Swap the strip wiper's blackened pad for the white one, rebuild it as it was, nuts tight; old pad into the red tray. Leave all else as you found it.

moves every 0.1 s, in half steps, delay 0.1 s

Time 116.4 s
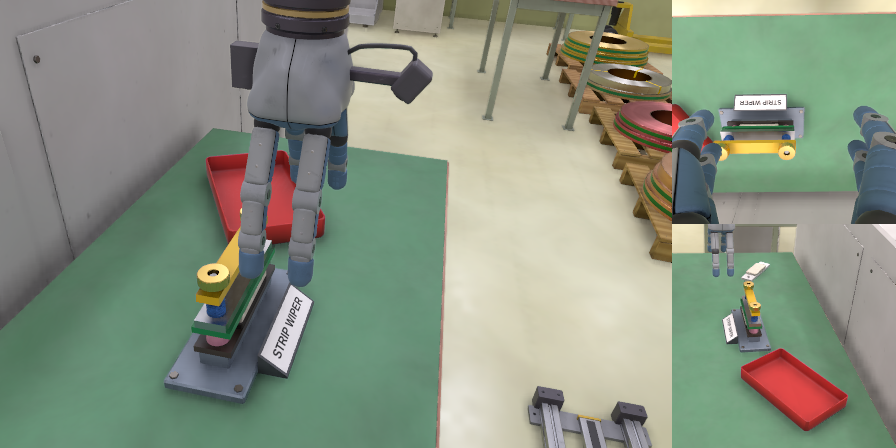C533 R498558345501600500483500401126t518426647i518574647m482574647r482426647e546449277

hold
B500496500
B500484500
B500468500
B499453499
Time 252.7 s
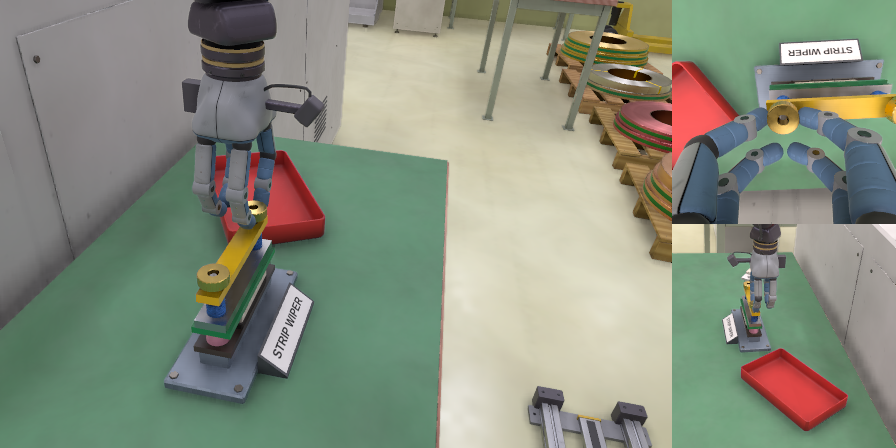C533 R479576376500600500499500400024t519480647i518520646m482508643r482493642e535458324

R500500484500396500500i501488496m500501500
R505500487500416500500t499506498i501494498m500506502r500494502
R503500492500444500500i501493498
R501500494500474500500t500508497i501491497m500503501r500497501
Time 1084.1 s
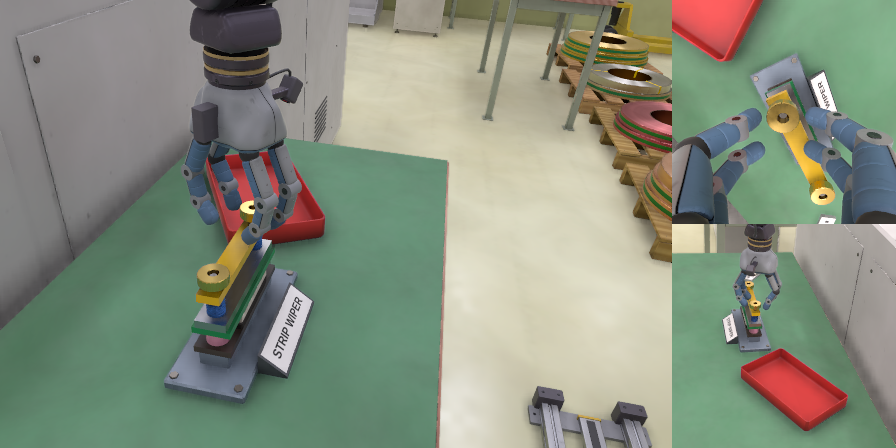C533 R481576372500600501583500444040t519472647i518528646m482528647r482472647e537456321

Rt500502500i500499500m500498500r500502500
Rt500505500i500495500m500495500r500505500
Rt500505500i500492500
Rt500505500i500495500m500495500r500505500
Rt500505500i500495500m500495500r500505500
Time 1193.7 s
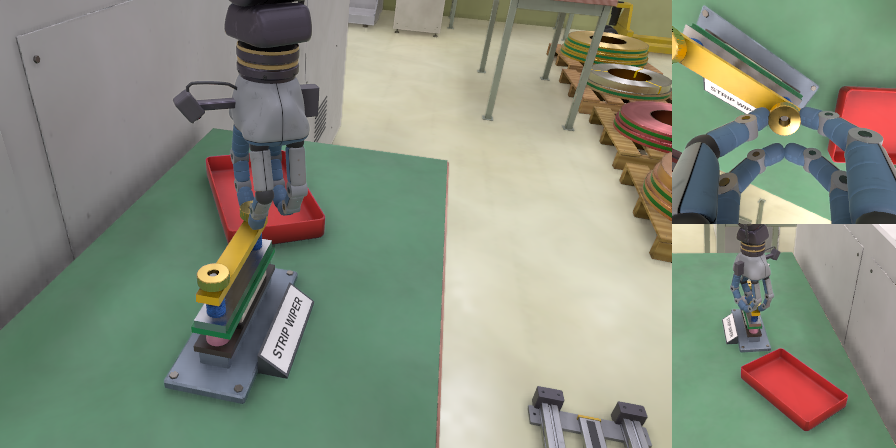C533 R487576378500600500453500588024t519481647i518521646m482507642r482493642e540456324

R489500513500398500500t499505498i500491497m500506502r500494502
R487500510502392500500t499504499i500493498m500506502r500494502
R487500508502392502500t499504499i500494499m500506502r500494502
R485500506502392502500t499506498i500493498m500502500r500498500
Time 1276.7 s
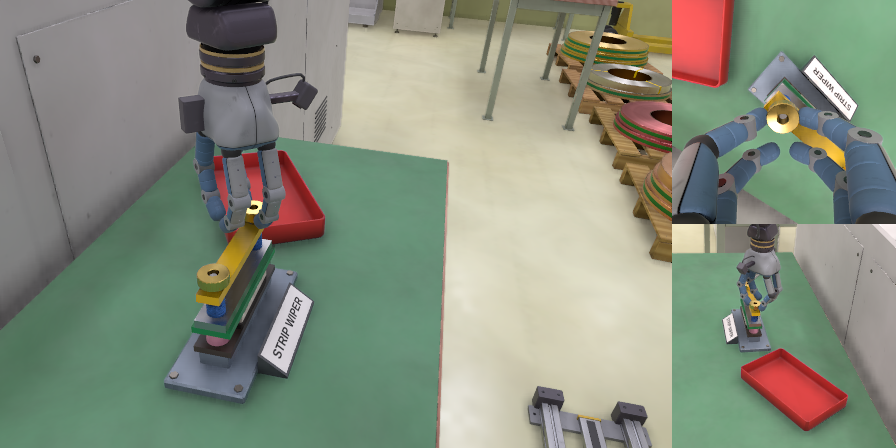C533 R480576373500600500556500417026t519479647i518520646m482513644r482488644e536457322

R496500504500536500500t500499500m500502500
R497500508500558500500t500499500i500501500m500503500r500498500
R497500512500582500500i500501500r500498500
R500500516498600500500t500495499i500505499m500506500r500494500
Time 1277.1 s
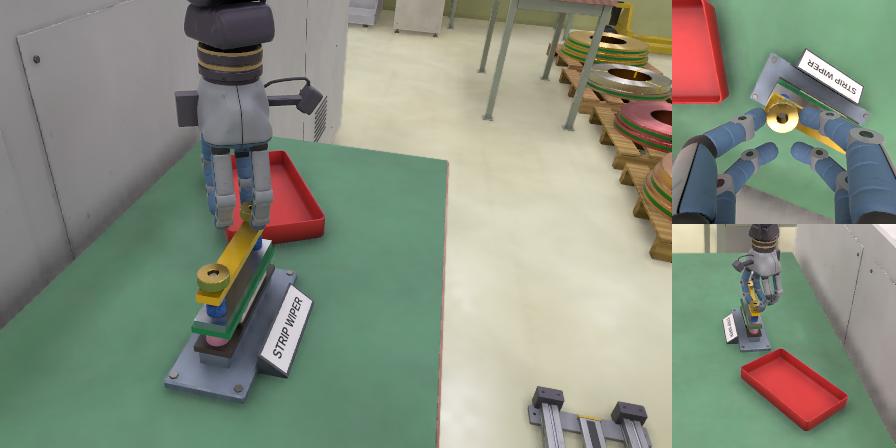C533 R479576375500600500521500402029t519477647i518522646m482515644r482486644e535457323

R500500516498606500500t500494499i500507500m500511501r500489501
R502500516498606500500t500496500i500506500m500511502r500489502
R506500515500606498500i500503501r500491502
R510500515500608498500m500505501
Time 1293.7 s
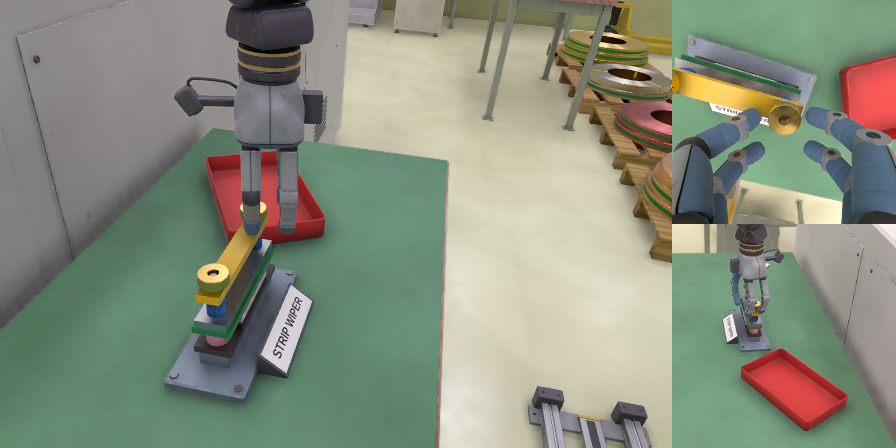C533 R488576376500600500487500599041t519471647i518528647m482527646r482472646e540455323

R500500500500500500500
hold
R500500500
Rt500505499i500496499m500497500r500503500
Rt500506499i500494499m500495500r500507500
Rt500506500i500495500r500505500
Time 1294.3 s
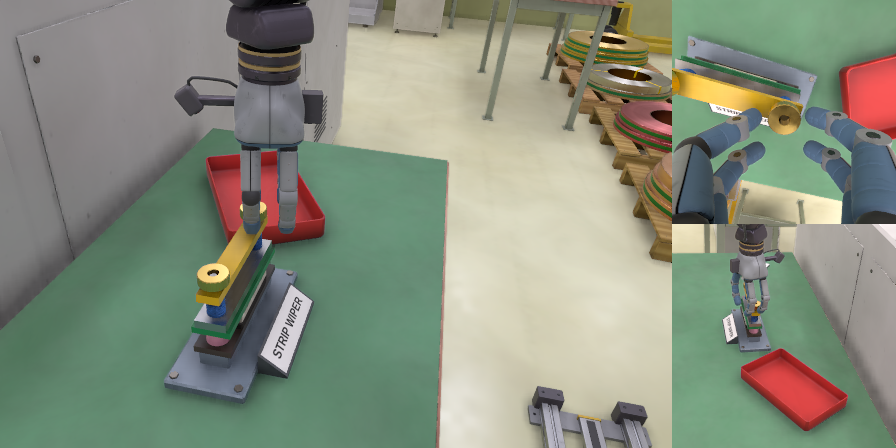C533 R488576376500600500487500599035t519475646i518526646m482525646r482474646e540455323

Rt500504500i500496500m500495500r500505500
Rt500504500i500496500m500495500r500505500
Rt500504500i500495500m500495500
Rt500502499i500497499m500498499r500502499
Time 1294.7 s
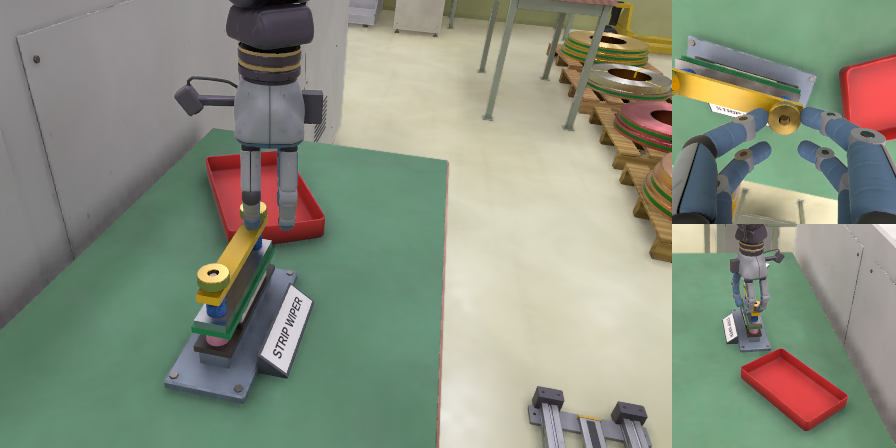C533 R488576376500600500487500599027t519479647i518522647m482520646r482481646e540455323

Rt500505498i500491497m500493497r500507497
Rt500510496i500485494m500488495r500512495
Rt500511496i500484494m500487495r500513495
R500500500500494500500t500511497i500483495m500490497r500510497
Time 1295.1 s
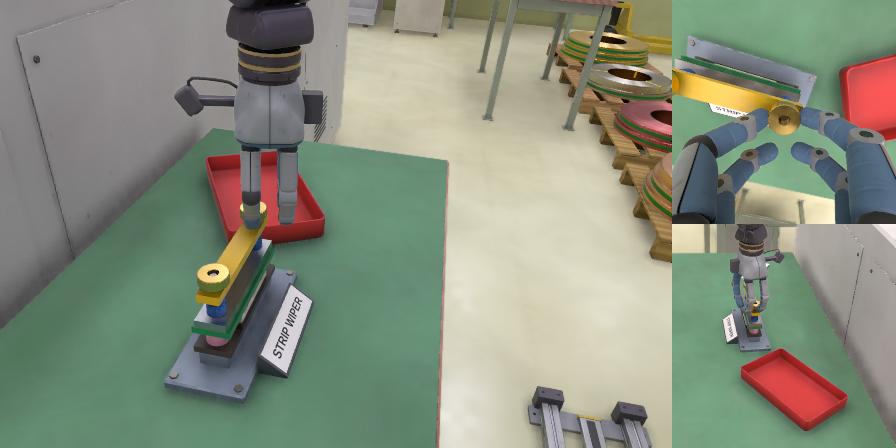C533 R488576376500600500487500599024t519480646i518521646m482512643r482488643e540455323

R500500502500486500500t500512497i500483495
R498498504500470500500
R497500508500450500500t500511496
R495500511500426500500t499509496i500486495m500501500r500499500
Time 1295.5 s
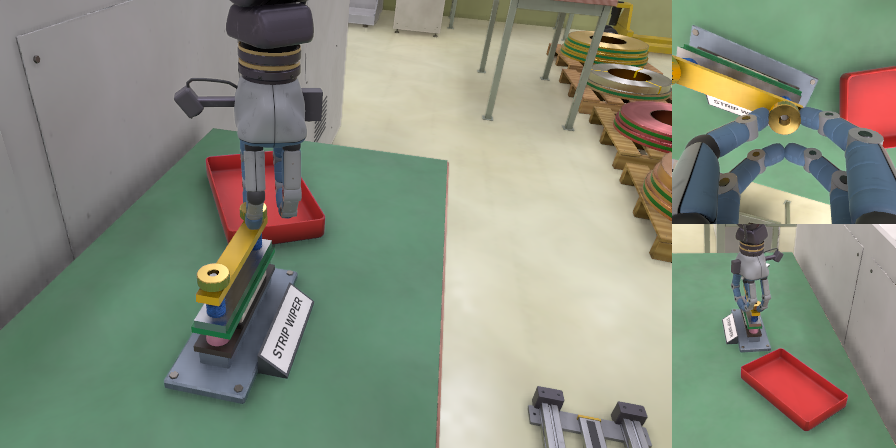C533 R487576377500600500468500595024t519481647i518521647m482507642r482493642e540456323

R493500513502406500500t499507498i500489497m500503502r500496502
R491500513502394500500t499505498i500492497m500505502r500494502
R487500512502390500500t499505498i500493498m500505502r500495502
R485500508500388500500m500504501
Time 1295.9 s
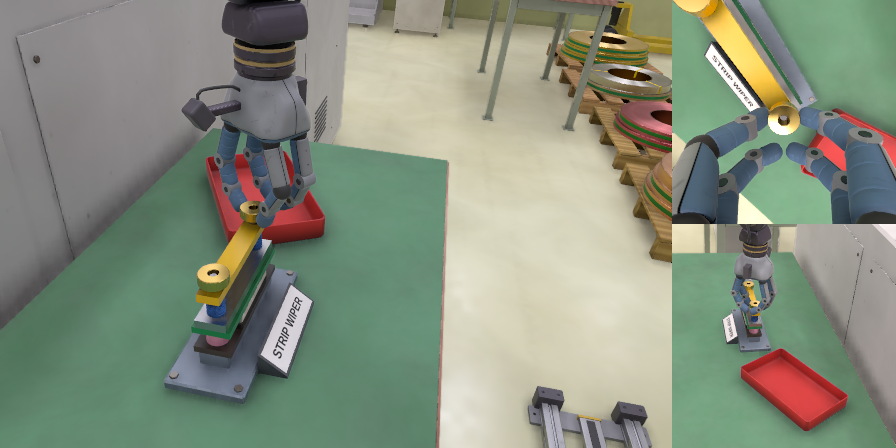C533 R485576379500600500415500552024t519480647i518521646m482511644r482489644e538457325

R485500508500388500500t499506498i500491497m500501500r500500501
R484500502500390500500t500509497i500488496m500496499r500504499
R482500498502390502500m500497499r500503499
R482498498502388502500t499510497i500488496m500495498r500504498
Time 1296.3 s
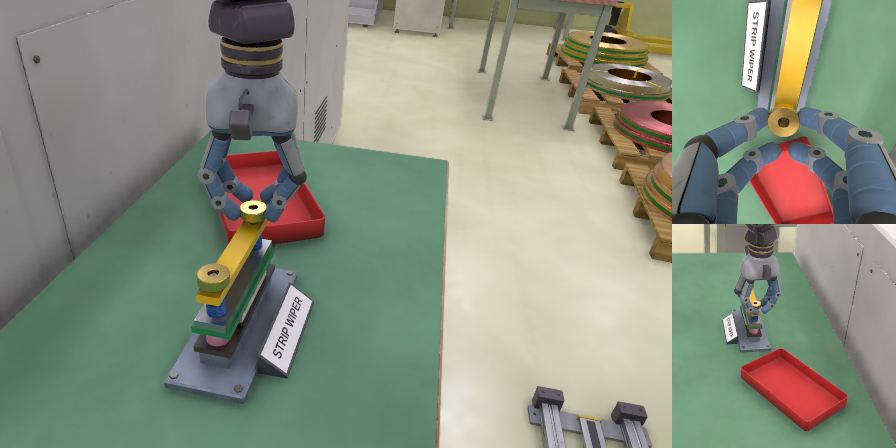C533 R482576380500600500402500478024t519480647i518520646m482510644r482490644e537458326

R483500494502388500500
R485500492502390500500i501488496r500503499
R486500487500390500500i501488496r500501499
R492500485500388500500i501489497m500501501
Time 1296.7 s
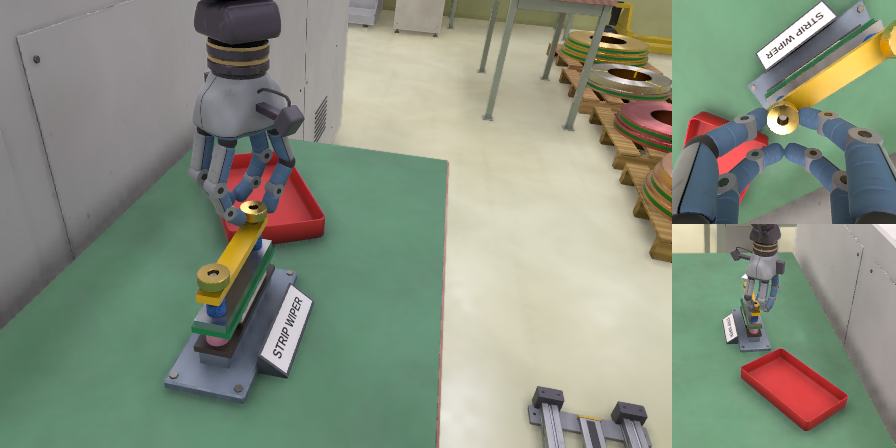C533 R480576378501600500446500416024t519479647i518519646m482507642r482492643e535458325

R492498485500388502500t499509497i501491498r500499501
R498498482500390502500i501491497m500502501r500498501
R500500482500390502500t500508497i501491497r500497501
R500500484502400500500i501493498m500503501r500497501
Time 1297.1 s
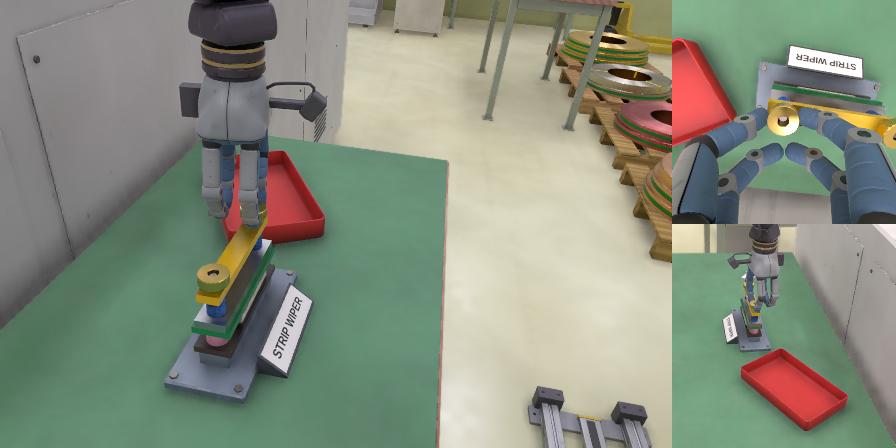C533 R479576375500600500520500402024t519479647i518520646m482509643r482491643e536457323

R503500488502418500500t499507498i501494498m500504501r500496501
R501500492500444500500t499509497i501491497m500501500r500501500
Rt499510496i501488496m500497499r500503499
R502500498t500512496i501487496m500494498r500506498
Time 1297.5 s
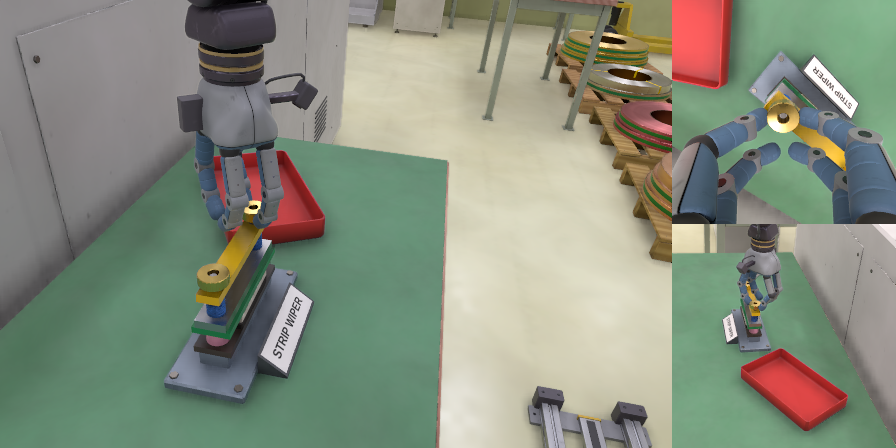C533 R479576373500600500558500418024t519480647i518520646m482511644r482490643e536457322

R502500500500500500500i501486495
Rt500511496i501487496m500497499
R500500500500504500500t500506498i501493498m500500499r500500499
R500500500500508500500t499500500i500501500m500501500r500499500
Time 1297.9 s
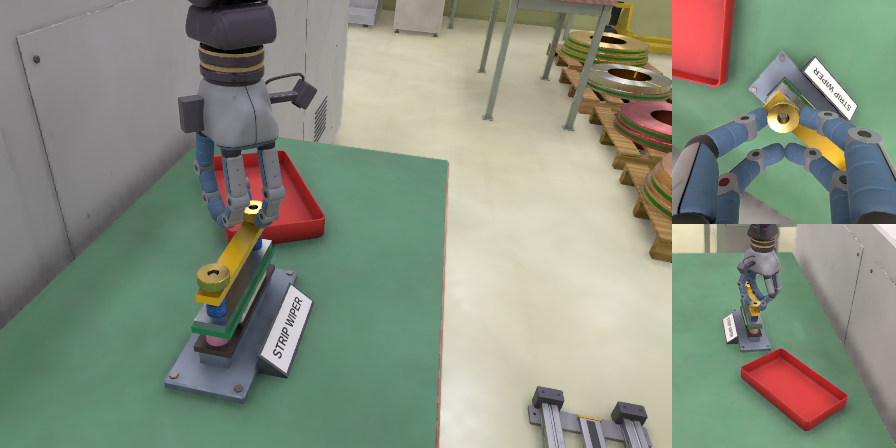C533 R480576373500600500558500418024t519480647i518520646m482507643r482493642e536457322

R498500502500520500500t500499500m500502501r500498501
R498500504500534500500i500501500m500502501r500498501
R497500508500560500500t500500499i500501500m500503501r500497501
R497500512500588500500t500499500i500501500
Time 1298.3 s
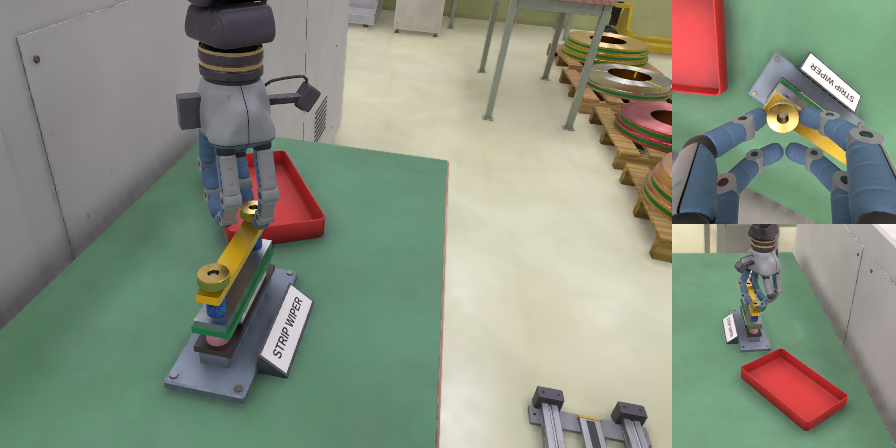C533 R479576374500600500536500407028t519477647i518522646m482509643r482491643e536457323

R498500516498608500500t500496500i500505500m500506501r500494501
R502500518498614500500t500492500i500507500m500514502r500486502
R504500518498616500500i500506500m500515502r500485502
R508500515500616498500t500497500i500503500m500512502r500488502
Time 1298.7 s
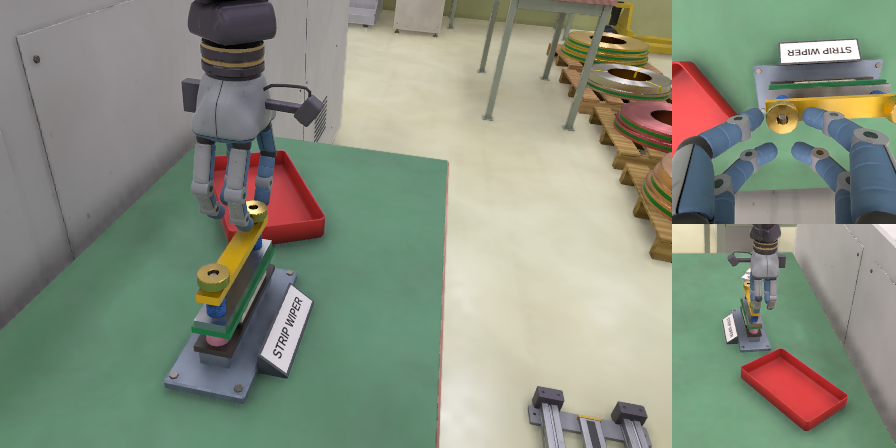C533 R479576377500600500470500405038t519472647i518527647m482518645r482482644e535458324

R512500515500616498500t500501500m500507502r500493502
R514502513500616500500m500504501r500496501
R515500508498616500500
R517500504498616500500
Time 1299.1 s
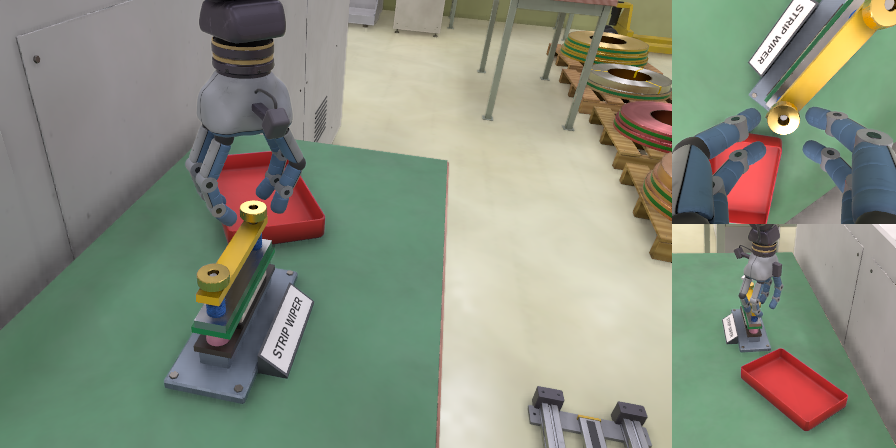C533 R482576380500600500406500466041t519471647i518528647m482527647r482473646e536458326

R518500502500616500500
R518500498500616500500
R515500494498616500500
R515500492498616500500
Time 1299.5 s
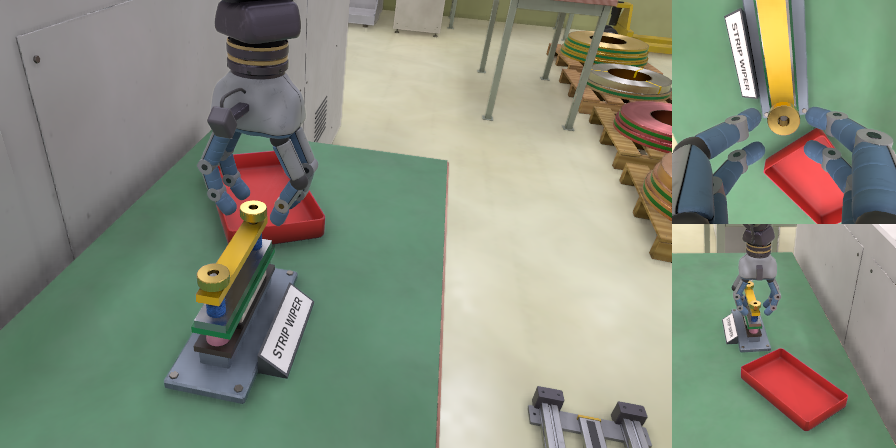C533 R485576380500600500411500545041t519471647i518528647m482528647r482472646e538457325

R513500488500616500500
R511500487500616500500
R506502483498616498500
R504502483498616498500
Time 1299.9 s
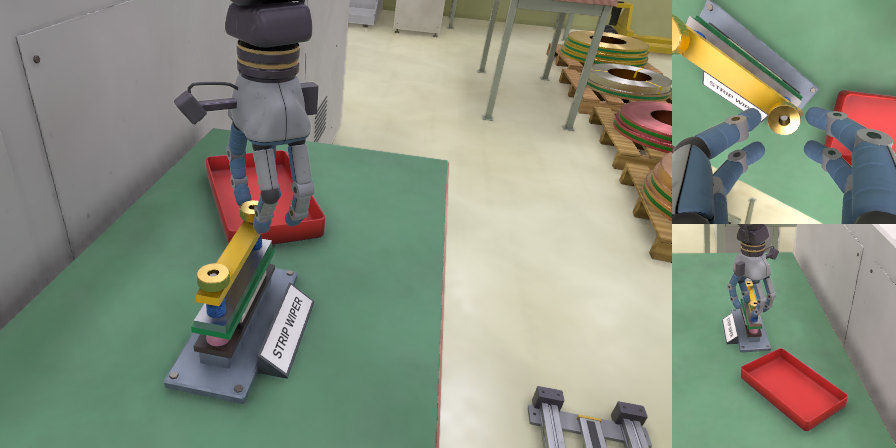C533 R488576377500600500471500596041t519472647i518528647m482528647r482472646e540456323

R500500482498616500500
R498498482500616500500
R494500483500616500500
R490500485500616500500
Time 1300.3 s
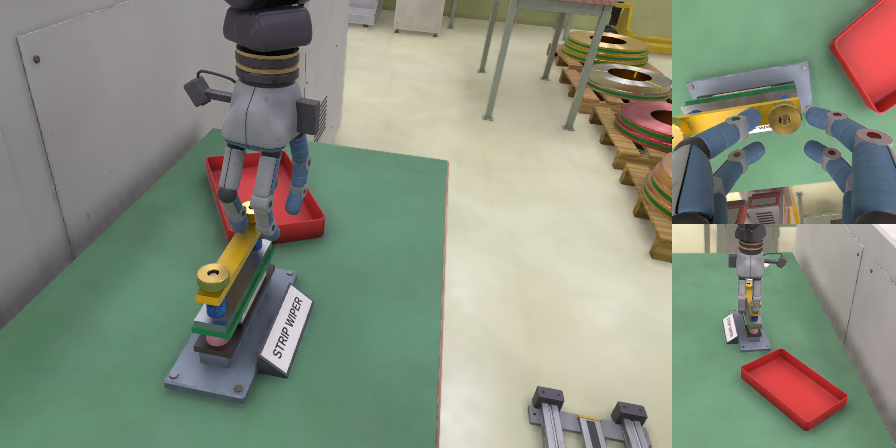C533 R487576373500600500550500587041t519472647i518528647m482528647r482472646e540455321

R486500487498616500500
R485500492498616500500
R483500494498616500500
R483500496500616500500
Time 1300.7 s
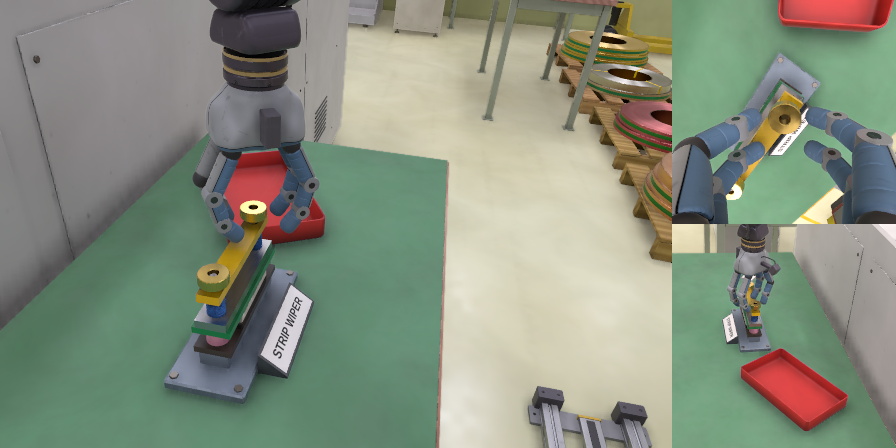C533 R484576371500600500597500523041t519472647i518528647m482528647r482472646e539455321

R482500500500616500500
R482500504498616500500
R487500506498592500500
R494500503500548500500
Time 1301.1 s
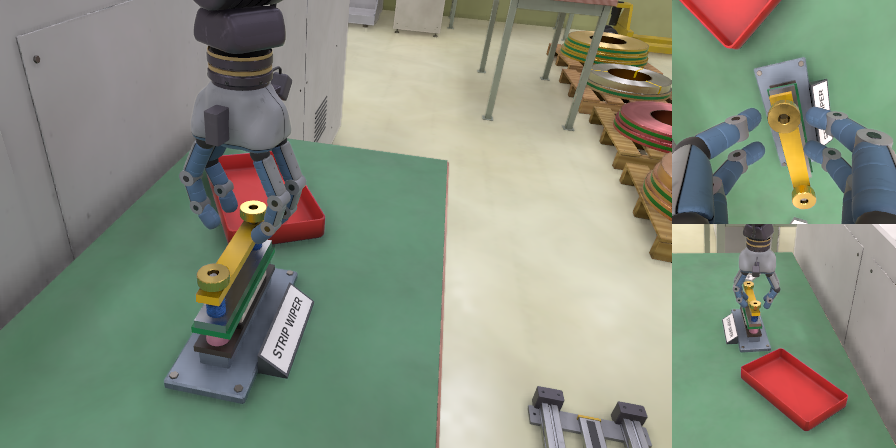C533 R481576372499600500587501450041t519472647i518528647m482528647r482472646e537456321

R500502500500514498500
hold
hold
hold
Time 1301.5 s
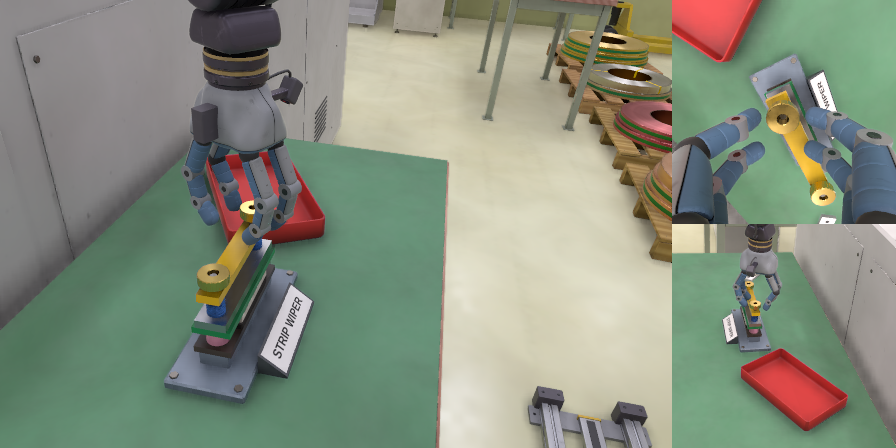C533 R481576372500600500583500445041t519472647i518528647m482528647r482472646e537456322

Rt500504500i500497500m500497500r500503500
Rt500507500i500493500m500495500r500507500
Rt500505500r500505500
Rt500505500m500495500r500505500
Rt500505500i500495500m500495500r500505500
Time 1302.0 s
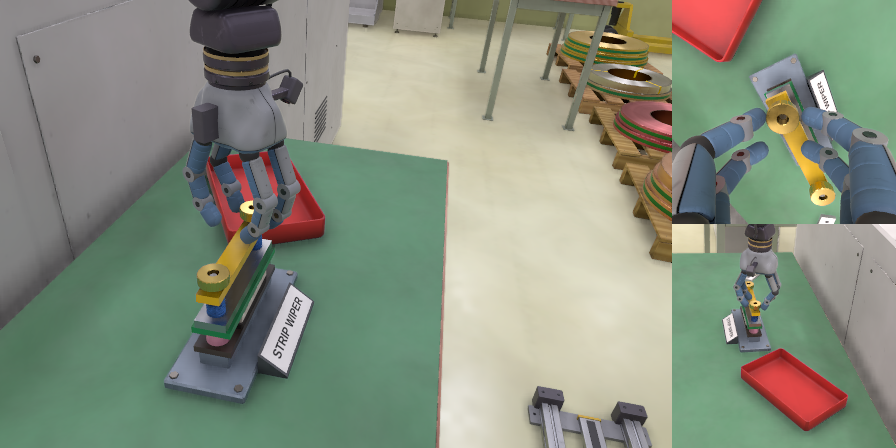C533 R481576372500600500583500445029t519477647i518523647m482524647r482477646e537456322

Rt500501500m500495500
Rt500504498i500494498m500495498r500504498
R500500500t500508497i500488496m500491497r500509497
Rt500513495i500483493m500487494r500513494
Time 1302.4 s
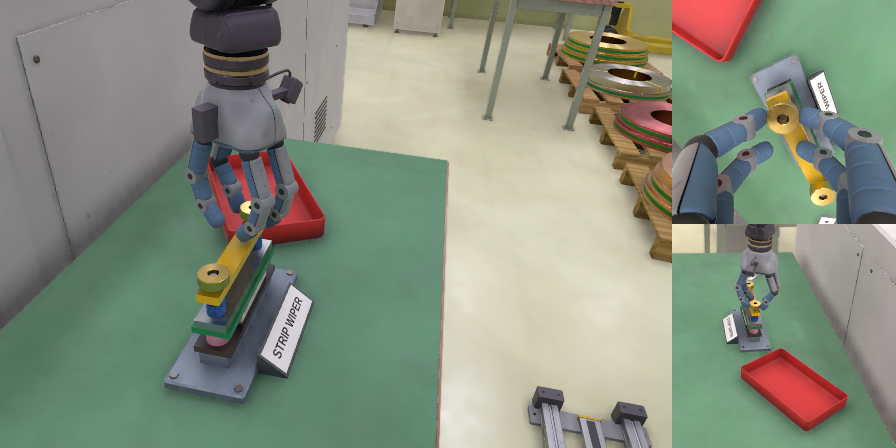C533 R481576372500600500583500445026t519478647i518521647m482518646r482482645e537456322

Ri500484494m500489496r500511496
R500498500500494502500t500513496i500483494m500492497r500508497
R502498498500486502500
R504498498500470500500
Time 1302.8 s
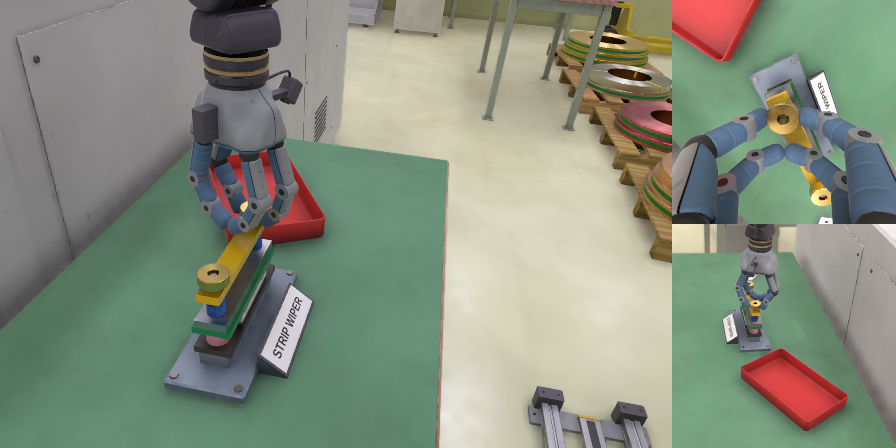C533 R481576372500600500585500447024t519480646i518520646m482507641r482493641e537456321

R508500497500450500500r500502500
R512500497502426500500
R516498498502402500500t499511496i500484494m500499500r500501500
R516498500502388500500t499510497i500486496m500501501r500499501
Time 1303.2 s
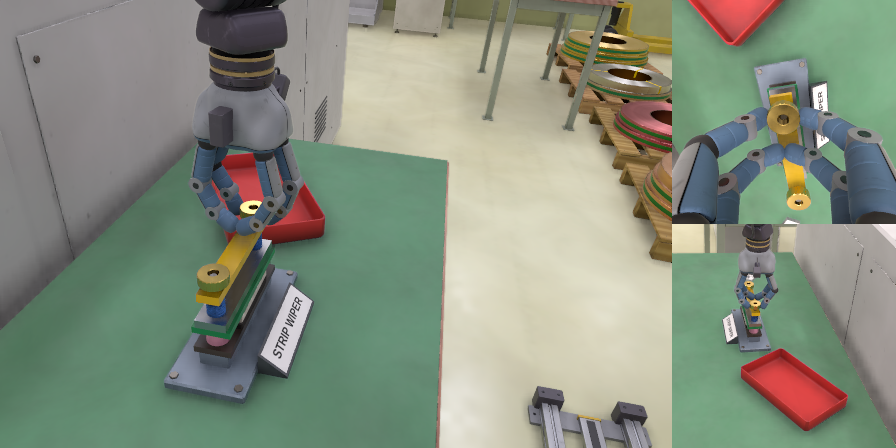C533 R483576371500600500599500484024t520480647i518520646m482507642r482493642e538455321

R516500502500382500500t499509497i500486496
R515500506500380500500t499507498i500489497m500504502r500496502
R513500511502380500500
R512500515502382502500t499506498i500489496m500504501r500496501
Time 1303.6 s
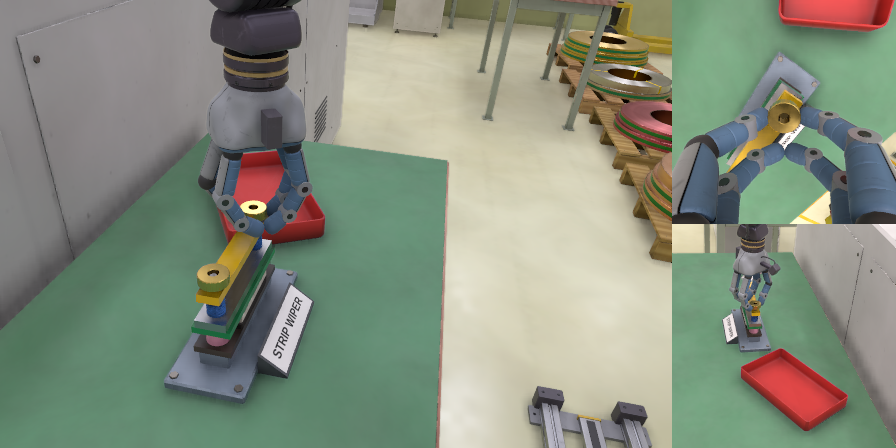C533 R486576372500600500579500561024t519481647i518521647m482509643r482491643e540455321

R510500517500382500500t500505499i500491497m500503501r500496501
R506500517500380500500t500504499m500503501
R502500518502380500500t500505498i500490497m500501500r500499500
R498500516502380500500t499507497i500489496m500499499r500501499
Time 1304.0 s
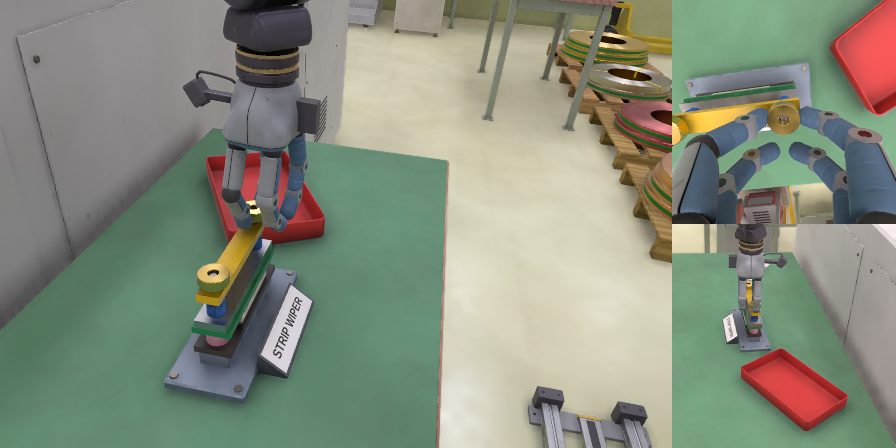C533 R488576376500600500508500600025t519480647i518521647m482513644r482487644e540455323

R496500517500382500500t499506498i501489497m500499500r500501500
R492498515500382500500t499505498i501491497m500501500r500499500
R489498513500382500500t499507498i501488497m500498500r500502500
R485500510502380500500t500506498i501489497m500499500r500501500
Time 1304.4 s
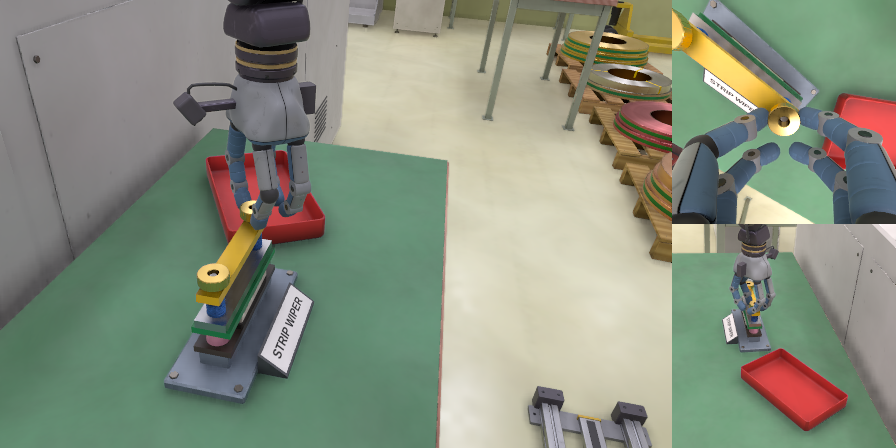C533 R487576379500600500432500574025t518480647i518521647m482513644r482488644e539457325

R485500508502380502500i501490497m500499500r500501500
R485500508502382502500t500507498i501490497r500501500
R482500502500382500500t499506498i501491497m500502500r500498500
R482500498502380500500i501492497
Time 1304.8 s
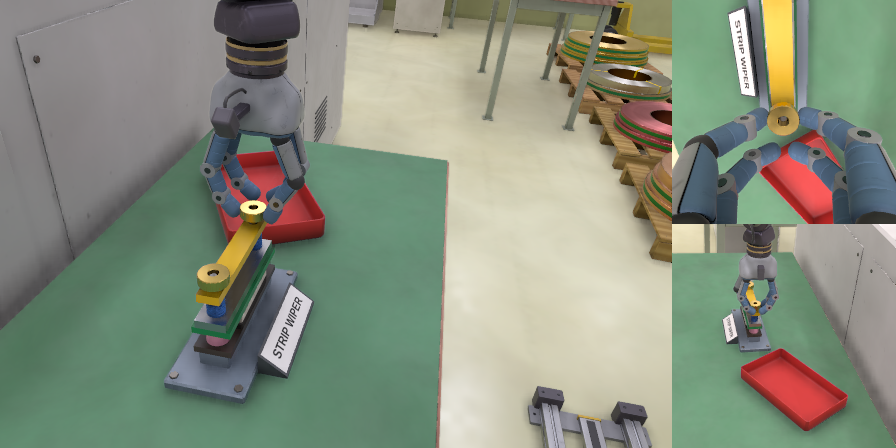C533 R483576380500600500400500500024t519480647i518520647m482511644r482489644e537458326

R483500494502380500500t499507498i501491497m500501500r500499500
R485500490502382500500t500506499i501492498m500501501r500499501
R484500488500382500500t500508498i501490497m500499500r500501500
R490500485500382500500t500506498i501492498m500500501r500499500
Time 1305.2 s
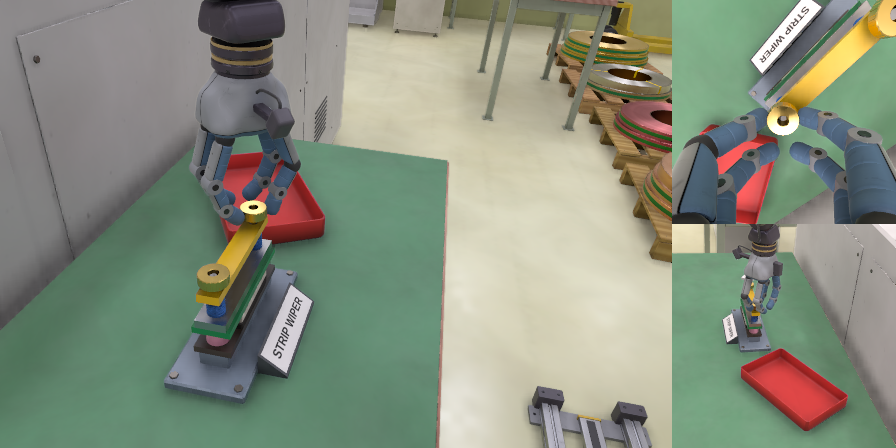C533 R480576379500600500432500426025t519479647i518520647m482513644r482487644e535458325

R492500485500382502500i501492498m500499500r500501500
R496500482502382502500t499506498i501494498m500501500r500498500
R500500482502380500500i501494498m500502500
R502498484502392500500i501493498m500501500r500499500
